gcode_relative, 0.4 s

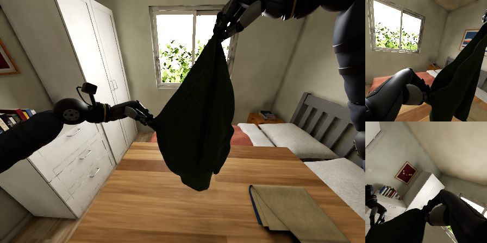R 534 -71 710, 33 62 -71, 38 60 70, 0, tips 16 40 126, 21 52 126, 8 52 126, -12 47 121, -28 49 109. L 532 140 455, 4 -80 -59, -95 15 -26, 0, tips 14 -43 124, 21 -50 126, 3 -50 125, -13 -47 122, -28 -49 109. Base. Head 3 29. Camera 141 4 668, 88 5 -48, 5 -100 0

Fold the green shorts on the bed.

T1 G91 G1 X0.1 Y-16.8 Z-13.9 A-1.2 B1.0 C-12.0 S0.0
T2 G91 G1 X4.4 Y21.0 Z25.4 A9.0 B-7.7 C3.5 S0.0
